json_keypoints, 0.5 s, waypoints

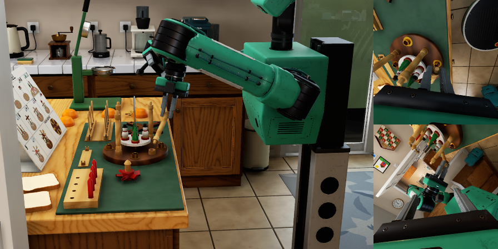R 455 -247 244, -7 97 -22, -60 -21 -77, 80. L 435 -41 136, 21 14 -97, -94 32 -16, 18. Base. Camera 529 1628 632, -9 -95 -30, -100 10 1
{"right": {"points": [463.1, -363.7, 269.9, 484.7, -236.1, 282.4, 424.4, -257.5, 205.8]}, "left": {"points": [410.0, -57.7, 252.4, 417.7, -35.1, 133.3, 453.0, -46.9, 139.3]}, "base": [0.0, 0.0, 0.000]}

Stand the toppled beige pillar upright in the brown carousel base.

{"right": {"points": [463.3, -363.5, 269.8, 484.9, -236.0, 282.3, 424.5, -257.3, 205.7]}, "left": {"points": [469.6, 62.4, 292.3, 450.6, 11.5, 184.4, 478.2, 4.8, 186.4]}, "base": [0.0, 0.0, 0.001]}
